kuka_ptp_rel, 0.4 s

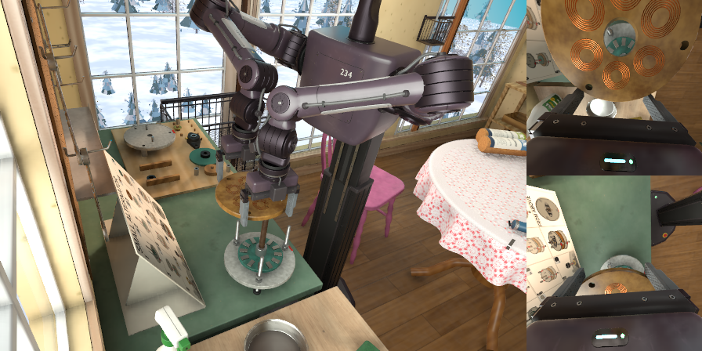R joints 115 19 -111 108 -72 19 107, 420 -44 249, -2 -3 -100, -94 34 1, 110. L joints 121 26 -123 104 -67 21 55, 480 125 251, 1 3 -100, -94 33 0, 110. Torso joints 859. Base. Camera 993 562 836, -61 -55 -57, -72 68 11

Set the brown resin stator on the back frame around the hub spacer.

R: PTP_REL {A1 -0.03, A2 0.17, A3 -0.10, A4 -0.05, A5 0.05, A6 0.00, A7 -0.21}
R: GRIP(109.1)
L: PTP_REL {A1 -0.09, A2 -0.26, A3 0.02, A4 -0.28, A5 -0.02, A6 0.09, A7 -0.01}
SET_base({forward -4.0, left 11.9, turn_left 4.02})
